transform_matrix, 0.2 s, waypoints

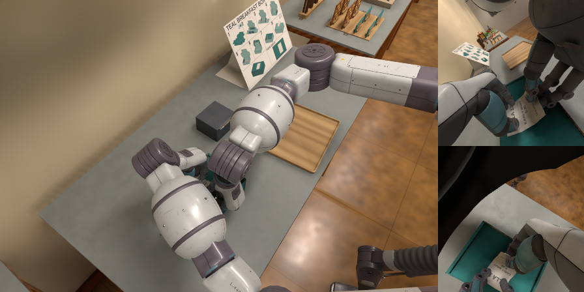R 716 19 115, 64 -26 -72, -66 29 -69, 0, tips 21 48 153, 30 66 154, 6 65 155. L 788 -12 97, -2 2 -100, 29 96 1, 31, tips 21 -32 153, 30 -84 155, 6 -83 154. Base. Camera 564 468 942, 18 -59 -79, -95 -30 1
right matrix: -0.387 -0.660 0.644 0.716 -0.922 0.287 -0.260 0.019 -0.013 -0.695 -0.719 0.115; gripper: 0.000; thumb: 0.021 0.048 0.153; index: 0.030 0.066 0.154; middle: 0.006 0.065 0.155
left matrix: -0.957 0.289 -0.023 0.788 0.289 0.957 0.017 -0.012 0.027 0.010 -1.000 0.097; gripper: 0.031; thumb: 0.021 -0.032 0.153; index: 0.030 -0.084 0.155; middle: 0.006 -0.083 0.154
base: 0.000 0.000 0.000

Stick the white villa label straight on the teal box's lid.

right matrix: -0.387 -0.654 0.650 0.717 -0.922 0.288 -0.259 0.019 -0.018 -0.699 -0.714 0.115; thumb: 0.021 0.047 0.153; index: 0.029 0.066 0.154; middle: 0.005 0.065 0.155
left matrix: -0.956 0.290 -0.029 0.788 0.290 0.957 0.014 -0.012 0.032 0.005 -0.999 0.090; gripper: 0.032; index: 0.030 -0.084 0.154; middle: 0.006 -0.087 0.155
